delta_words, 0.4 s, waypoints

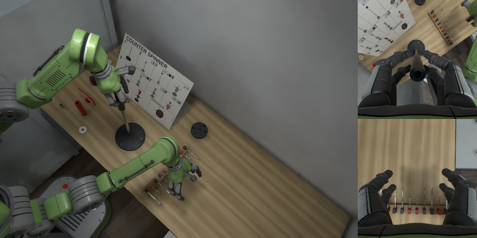R 116 972 166, 39 87 -31, -61 0 -79, 103, tips 18 -60 147, 18 59 147, -18 59 147, -18 -59 147. L -142 722 421, 22 97 2, 17 -2 -98, 21, tips 18 18 147, 18 -18 146, -18 -17 146, -18 17 146. Base. Camera 1938, 7 90 43, 100 -8 0

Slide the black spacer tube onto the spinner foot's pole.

R right 0 open 1t500500500i500500500m500500500r500500500 L left 2 down 92 away 2 tipaway 3 ccw 9 tipright 7 open 1t500500500i500499500m500503499r500497499 B500500500
